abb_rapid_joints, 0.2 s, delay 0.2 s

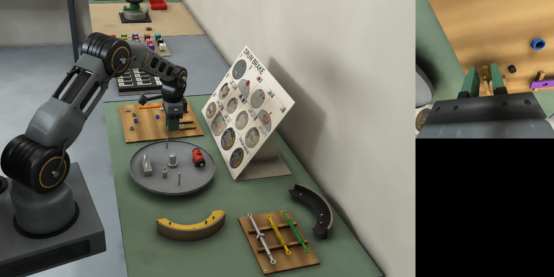R joints -32 47 78 0 55 -136, 524 290 24, -1 -1 -100, 20 98 -1, 25. Torso joints 497. Base. Camera 35 -845 807, 40 72 -56, 89 -45 7
MoveAbsJ [-32.1,47.4,78.2,-0.4,55.1,-136.1], vmax, fine, tool0;
g_MoveTo 25.3;
Set_torso [496.7];
Set_base [0.0,0.0,0.0];

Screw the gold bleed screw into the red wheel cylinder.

g_MoveTo 0.3;
